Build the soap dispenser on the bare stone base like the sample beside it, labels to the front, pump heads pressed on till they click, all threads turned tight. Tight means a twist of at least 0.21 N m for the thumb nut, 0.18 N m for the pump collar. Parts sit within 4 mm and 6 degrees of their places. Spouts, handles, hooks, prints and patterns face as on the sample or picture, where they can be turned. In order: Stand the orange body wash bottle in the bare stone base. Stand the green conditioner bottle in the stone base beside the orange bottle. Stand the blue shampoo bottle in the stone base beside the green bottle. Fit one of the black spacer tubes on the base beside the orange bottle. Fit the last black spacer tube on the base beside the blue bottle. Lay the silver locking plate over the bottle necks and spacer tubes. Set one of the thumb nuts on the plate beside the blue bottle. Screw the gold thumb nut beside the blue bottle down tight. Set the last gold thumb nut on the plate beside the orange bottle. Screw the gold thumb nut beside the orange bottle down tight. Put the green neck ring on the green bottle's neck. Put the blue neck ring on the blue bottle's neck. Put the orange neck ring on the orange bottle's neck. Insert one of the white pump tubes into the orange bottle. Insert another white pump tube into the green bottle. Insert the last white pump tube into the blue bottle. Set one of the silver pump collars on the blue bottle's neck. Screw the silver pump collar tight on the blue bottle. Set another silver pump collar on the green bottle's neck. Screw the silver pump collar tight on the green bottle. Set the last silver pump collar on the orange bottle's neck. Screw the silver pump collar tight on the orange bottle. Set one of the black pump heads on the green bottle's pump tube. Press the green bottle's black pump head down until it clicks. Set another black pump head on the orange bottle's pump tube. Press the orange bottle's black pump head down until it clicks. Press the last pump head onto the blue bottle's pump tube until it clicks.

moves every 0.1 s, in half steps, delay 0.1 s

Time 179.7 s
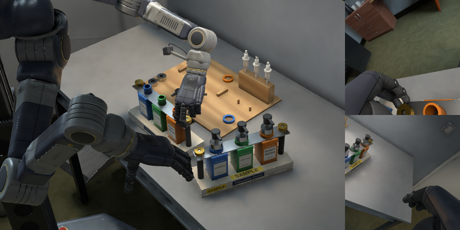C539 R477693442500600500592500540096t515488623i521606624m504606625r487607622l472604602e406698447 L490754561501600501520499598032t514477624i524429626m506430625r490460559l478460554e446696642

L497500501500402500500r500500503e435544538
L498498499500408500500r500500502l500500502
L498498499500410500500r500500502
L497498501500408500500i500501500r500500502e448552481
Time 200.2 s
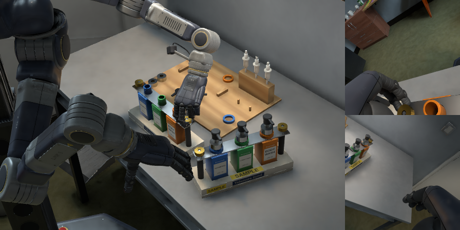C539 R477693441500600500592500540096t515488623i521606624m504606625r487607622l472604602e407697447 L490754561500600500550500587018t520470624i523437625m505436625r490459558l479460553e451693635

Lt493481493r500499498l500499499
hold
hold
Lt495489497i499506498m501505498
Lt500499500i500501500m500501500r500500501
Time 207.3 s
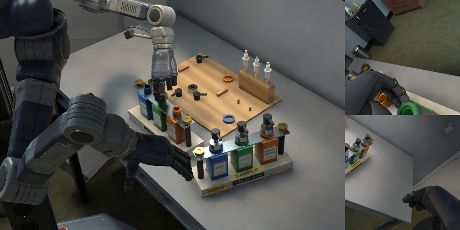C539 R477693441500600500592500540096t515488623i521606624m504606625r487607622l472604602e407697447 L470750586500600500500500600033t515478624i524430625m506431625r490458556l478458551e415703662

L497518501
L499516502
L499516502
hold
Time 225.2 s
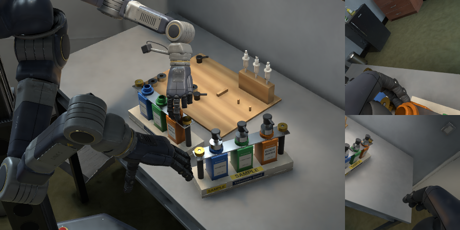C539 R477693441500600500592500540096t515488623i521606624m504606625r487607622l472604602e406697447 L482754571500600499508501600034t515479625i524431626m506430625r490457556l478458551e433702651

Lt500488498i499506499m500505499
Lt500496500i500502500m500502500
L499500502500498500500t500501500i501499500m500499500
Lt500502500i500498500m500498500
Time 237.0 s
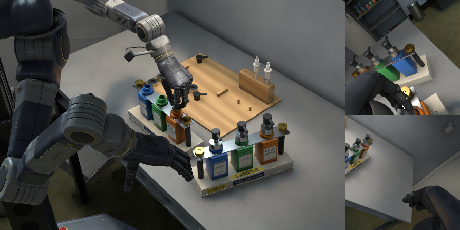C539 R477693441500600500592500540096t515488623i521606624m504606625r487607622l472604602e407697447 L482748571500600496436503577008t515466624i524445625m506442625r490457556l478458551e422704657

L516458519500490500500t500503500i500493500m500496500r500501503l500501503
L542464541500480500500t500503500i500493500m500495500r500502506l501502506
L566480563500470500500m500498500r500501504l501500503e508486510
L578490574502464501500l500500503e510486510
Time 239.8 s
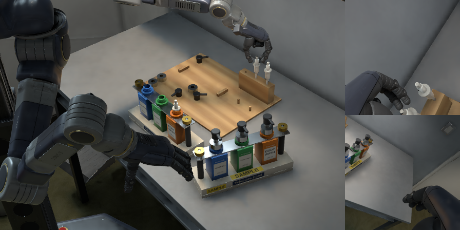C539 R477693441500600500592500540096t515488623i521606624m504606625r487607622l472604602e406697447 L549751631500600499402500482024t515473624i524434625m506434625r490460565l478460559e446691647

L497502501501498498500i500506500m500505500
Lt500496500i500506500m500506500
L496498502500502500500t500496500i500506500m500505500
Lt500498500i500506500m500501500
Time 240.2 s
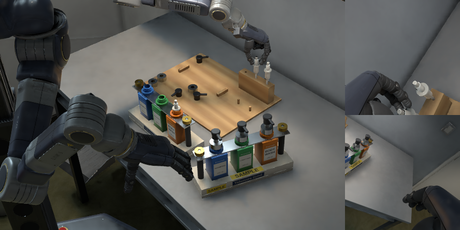C539 R477693441500600500592500540096t515488623i521606624m504606625r487607622l472604602e406698447 L549752630501600500402501482011t515467624i524442626m507440626r490460565l478460559e446691647

Lt500501500i500506500
Lt500497499i499502499m500504498
Lt501492498i499502498m500506498r500500499l501500499
Lt501489497i498503498m499507497r500500497l501500497
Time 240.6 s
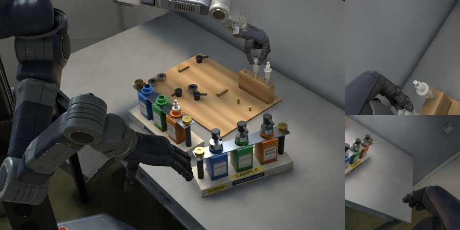C539 R477693441500600500592500540096t515488623i521606624m504606625r487607622l472604602e406698447 L549752630501600500401501483009t515467624i524446626m507440626r490460565l478460559e446691647

hold
Lr500500497
Lr500500497l500500498
Li499505498l501499498
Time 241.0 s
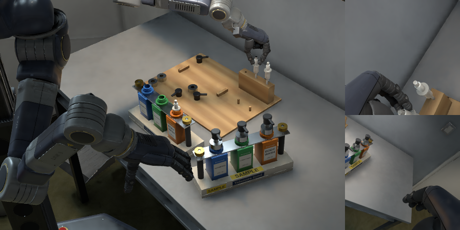C539 R477693441500600500592500540096t515488623i521606624m504606625r487607622l472604602e406698447 L549752630501600500401501483008t515466624i523444626m506441626r490460562l479460556e446691647

Lr500500497l501499498
Ll500499498
Lr500499497l500500498
hold
Lr499499498l500499498
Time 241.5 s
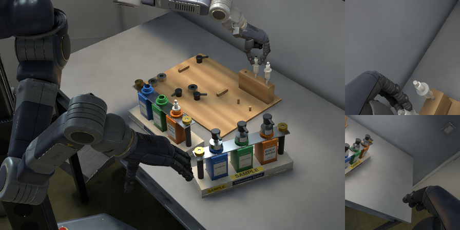C539 R477693441500600500592500540096t515488623i521606624m504606625r487607622l472604602e406698447 L549752630501600500401501483008t515466624i523444625m506441626r491459558l479459553e446691647

L496486502
L496466502
L496446502r500498499
L496436502e506474516
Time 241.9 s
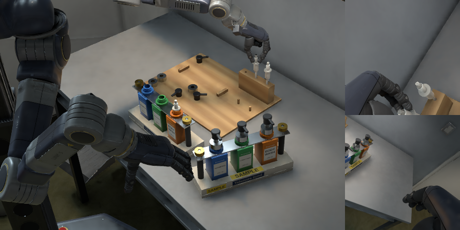C539 R478693441500600500592500540096t515488623i521606624m504606625r487607622l472604602e406698447 L548748631501600500401501483008t515466624i523444625m506441626r490459556l478458551e446690648

L497432501e509470516
L497434501e508472513
L494436498499500502500e505476511
L486438495e502478511
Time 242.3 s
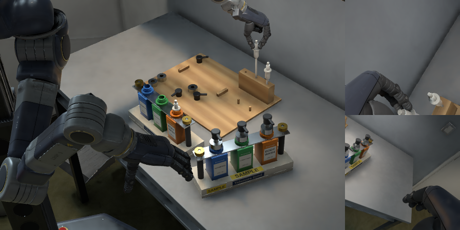C539 R477693441500600500592500540096t515488623i521606624m504606625r487607622l472604602e406698447 L548734630501600500402501483008t515466624i523444625m506441626r490457556l478458551e447685652

L467452482500496500500t501494499m500502500e490490518
L437472461500494500500t501493498m500502499
L417486447499494502500t501492497i499505498m500503499
L411488443499496502500t501491497i499506498m500504498
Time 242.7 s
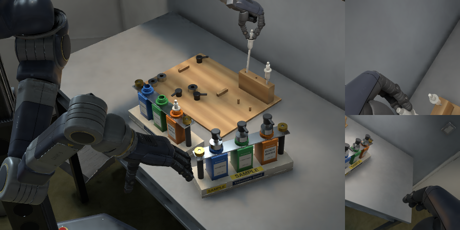C539 R477693441500600500592500540096t515488623i521606624m504606625r487607622l472604602e406698447 L541724626501600500402501480004t515464624i523445625m506444625r490457556l478458551e444683656

L409486444500502500500t501490497e471518517
L408482446500512500500t501489497i499507498e469512520
L414478452499522502500m500505498e470510518
L422476458499532502500e472506519
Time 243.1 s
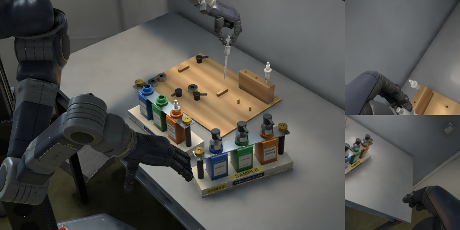C539 R477693441500600500592500540096t515488623i521606624m504606625r487607622l472604602e406697447 L522721613501600500402501482003t515463624i524446625m506444625r490457556l478458551e437688660

L432474465499536502500t502489496e474502521
L442474472501536503500e479496520
L448476476500538500500e480494518
L451476476500538500500t501491497
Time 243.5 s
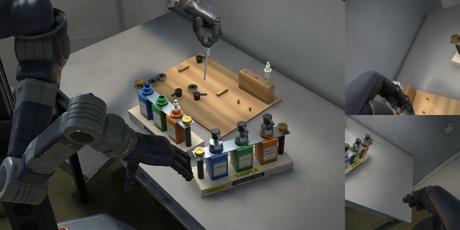C539 R477693441500600500592500540096t515488623i521606624m504606625r487607622l472604602e407697447 L507715605501600500400501507003t515463624i524446625m506444625r490457556l478458551e431689664

L450476477499536502500t501493498i499505498m500504499
L452476479499536502500
L452476479500536500500
L452474479498536499500
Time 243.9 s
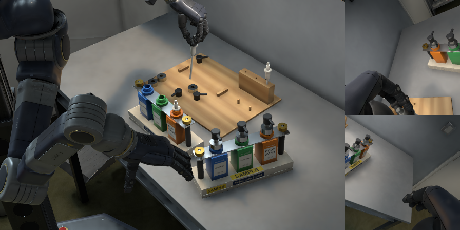C539 R477693441500600500592500540096t515488623i521606624m504606625r487607622l472604602e407698447 L496710600500600499406500535003t515464624i524447625m506444625r490457556l478458551e427688668

L450474477497536501500e490488510
L450476477499536502500e495486511
L451476476500536500500e498488506
L451476476500536500500
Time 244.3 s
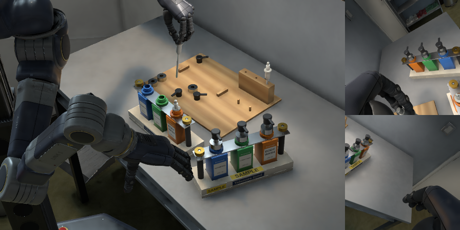C539 R477693441500600500592500540096t515488623i521606624m504606625r487607622l472604602e407698447 L486705594500600499420501559003t515464624i524447625m506444625r490457556l478458551e425686670

L450476477500536500500
L450476477499534502500
L450480477499534502500
L450488477500536500500
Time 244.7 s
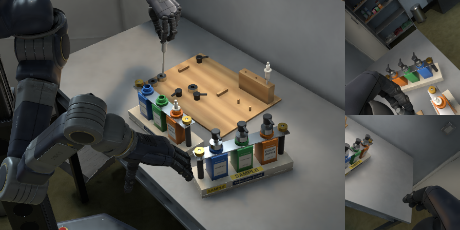C539 R477693441500600500592500540096t515488623i521606624m504606625r487607622l472604602e407697447 L474699588500600499441501581003t515464624i524447625m506444625r490457556l478458551e425684670

L464514485500526500500
L488556496500506500500e472534498
L502574504497494501500e459542496
L504562505497494501500t502491497m500504498
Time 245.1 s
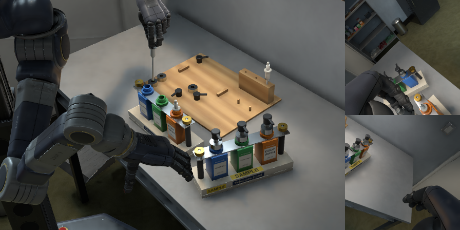C539 R477693441500600500592500540096t515488623i521606624m504606625r487607622l472604602e407697447 L468704585500600499453501588003t515464624i524447625m506444625r490457556l478458551e423687670

L501538503501496498500t502490497i498505498
Lt502491497
L497502501t502492498
Lm500503499
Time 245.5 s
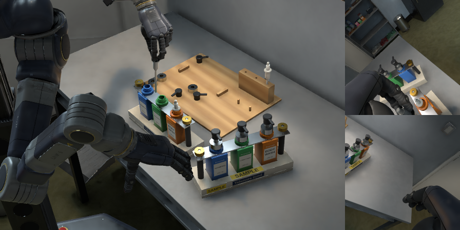C539 R477693441500600500592500540096t515488623i521606624m504606625r487607622l472604602e407697447 L469713586500600499450501587003t516464624i524446625m506445625r490457556l478458551e418693669

L499498502
L501498503497500498500
L501500506491500492500
L501502506489500488500
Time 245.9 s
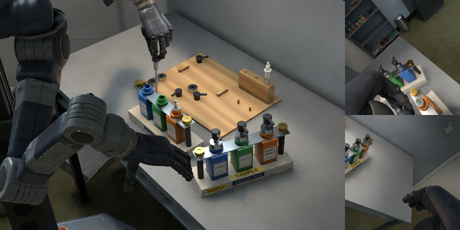C539 R477693441500600500592500540096t515488623i521606624m504606625r487607622l472604602e407697447 L470713586502600497450503587003t516464624i524446625m506445625r490457556l478458551e415694669

L499504504491500489500
L498504503495500494500
L499502502
L499500502498500499500
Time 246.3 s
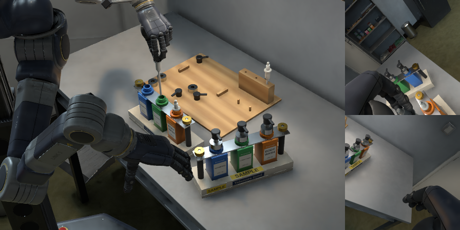C539 R477693441500600500592500540096t515488623i521606624m504606625r487607622l472604602e407697447 L470714586508599492451511586003t516464624i524446625m506445625r490457556l478458551e410698668

hold
L497500501
L497502501503500499500
L496508499
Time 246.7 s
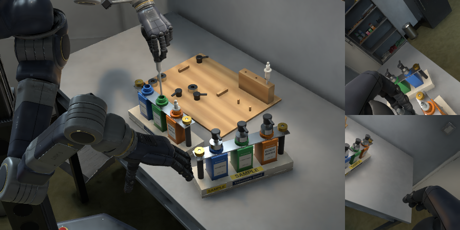C539 R477693441500600500592500540096t515488623i521606624m504606625r487607622l472604602e407697447 L471714586509599491451512586003t516464624i524446625m506445625r490457556l478458551e409698668

L497516498503500499500
L498522499t500492497i499504498
L499532502
L498546503
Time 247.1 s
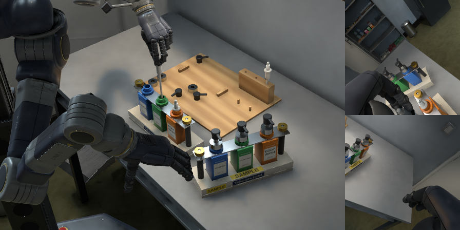C539 R477693441500600500592500540096t515488623i521606624m504606625r487607622l472604602e407697447 L470719586509599493451510586003t516464624i524446625m506444625r490457556l478458551e408700667

L496556502
L497560501e470518491
L497562501
L497562501
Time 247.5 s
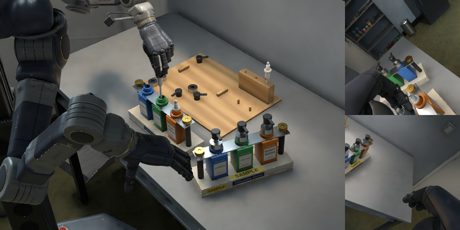C539 R477693441500600500592500540096t515488623i521606624m504606625r487607622l472604602e407697447 L470729586509599493451510586003t516464624i524446625m506444625r490457556l478458551e402704665

L497560501
L499556502
L498546503
L497532501
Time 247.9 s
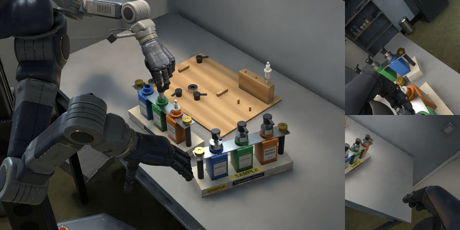C539 R477693441500600500592500540096t515488623i521606624m504606625r487607622l472604602e407697447 L470743586509599493451510586003t516464624i524446625m506444625r490457556l478458551e397708662

L497518501
hold
L499500502
hold
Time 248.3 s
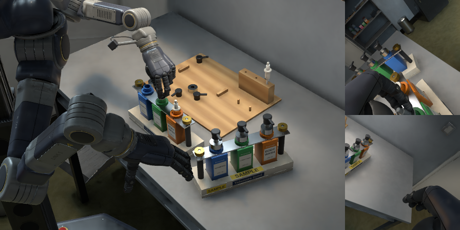C539 R477693441500600500592500540096t515488623i521606624m504606625r487607622l472604602e407697447 L470748586509599493451511586003t516464624i524446625m506445625r490457556l478458551e395708661

hold
hold
L496500502501498498500t500495499i499503499m500502499
Lt500498500i500501500m500501500
L497500501t500501500i500499500m500499500
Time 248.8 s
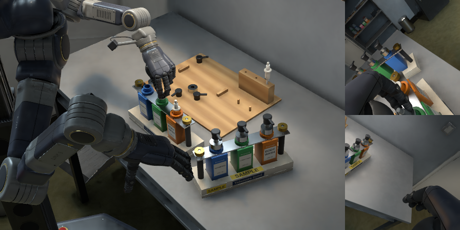C539 R477693441500600500592500540096t515488623i521606624m504606625r487607622l472604602e407697447 L470748586510599494450510586004t516464624i524446625m506444625r490457556l478458551e395708661

Lt500502500i500498500m500498500
Lt500503500i500496500m500496500
L499496502t500505500i500494500m500494500
L505478503499498502500t500508500i500491500m500492500r500501502l500501501
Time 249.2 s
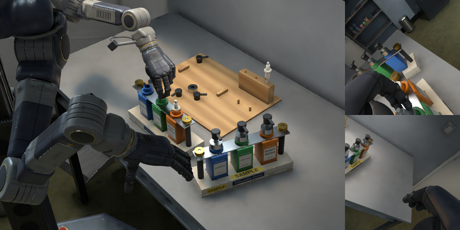C539 R477693441500600500592500540096t515488623i521606624m504606625r487607622l472604602e407697447 L470748586510599494450510586012t516467624i524441625m506440625r490457556l478458551e395709661

L516462509499494502500t500505500i500495500m500496500r500502506l501502506
L541466519499484502500i500495500m500496500r500501504l500501504
L567480530499472504500r500503504l500501502
L581490534499466504500r500502504l500500502
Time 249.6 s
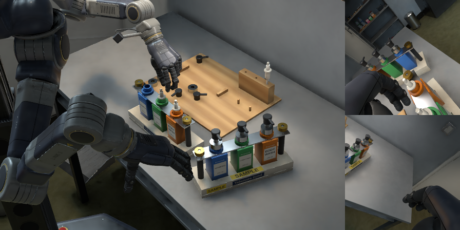C539 R477693441500600500592500540096t515488623i521606624m504606625r487607622l472604602e407697447 L480741590508600494440509579023t515472624i524434625m506434625r490459561l478460555e401708661

L583492535501466503500e548496494
L581494534499466502500e549490495
L581494534499466502500r500499501l500500502
L581494534501466503500r500499501
